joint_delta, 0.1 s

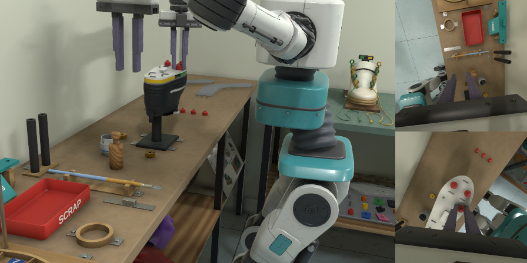R joints 127 16 -111 99 -55 77 139, 401 -29 235, 0 0 -100, -91 -41 0, 20. L joints 130 67 -105 103 111 -108 -53, 396 363 296, 0 0 -100, 100 0 0, 30. Torso joints 345. Base. Camera -19 1282 485, 24 -91 -32, -96 -27 4

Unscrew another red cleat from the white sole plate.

R495502506499494504468481 L500500500499500500500500 B500500500
